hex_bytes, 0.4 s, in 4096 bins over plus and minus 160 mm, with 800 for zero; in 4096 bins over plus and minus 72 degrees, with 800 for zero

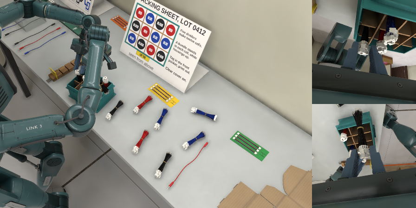R -232 899 870, -21 97 14, -56 0 -83, 24. L -330 1007 986, -32 81 -48, 83 0 -56, 24. Base. Camera 1132, 0 78 62, 100 0 0

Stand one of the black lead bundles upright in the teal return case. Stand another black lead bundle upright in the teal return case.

800800800800800800DFE83F801860800800800DFE800800800
